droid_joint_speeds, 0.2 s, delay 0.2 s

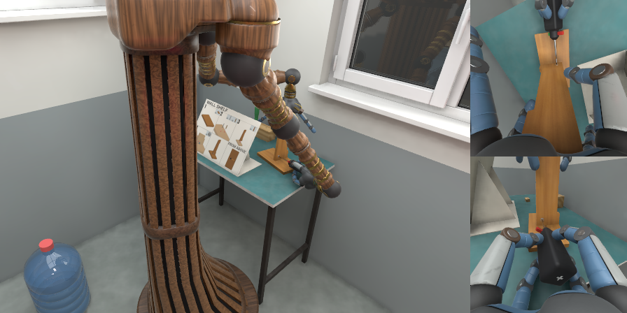R joints -47 51 126 43 -13 -92 -9, 564 237 57, -9 98 -20, 73 -7 -68, 34, tips 0 -27 176, 30 -8 178, 13 27 176, -22 9 175. L joints -98 -51 83 111 50 -97 82, 552 402 201, 2 0 -100, -60 -80 -1, 90, tips 0 55 179, 146 0 157, 0 -55 179, -146 0 158. Torso joints 540. Base. Camera -203 -1066 964, 27 82 -50, 96 -28 5

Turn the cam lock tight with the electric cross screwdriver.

[0.00, 0.00, 0.00, 0.00, 0.00, 0.00, 0.00, 0.90, 0.000, 0.000, 0.000, 0.000, 0.000, 0.000, 0.000, 0.000, 0.000, 0.000, 0.000, 0.000, 0.00, 0.00, 0.00, 0.00, 0.00, 0.00, 0.00, 0.54, 0.000, 0.000, 0.000, 0.000, 0.000, 0.000, 0.000, 0.000, 0.000, 0.000, 0.000, 0.000, 0.000, 0.000, 0.000, 0.00]
